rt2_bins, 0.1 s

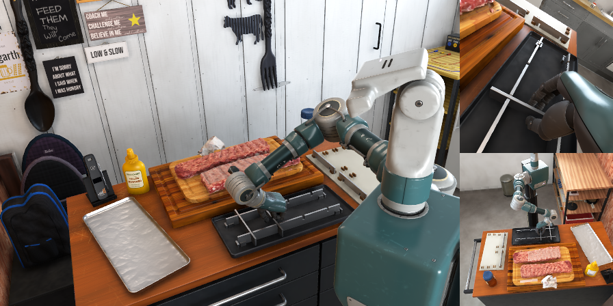R 501 -212 30, 15 -14 -98, -45 -89 5, 13, tips 15 33 124, 23 60 125, 6 61 126, -10 41 61, -22 40 56. Base. Camera -113 578 826, 61 -63 -48, -74 -67 -8

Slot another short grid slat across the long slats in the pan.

0 127 127 138 128 128 128 221 128 128 128 128 128 128 128 128 128 128 128 128 128 128 129 128 128 128
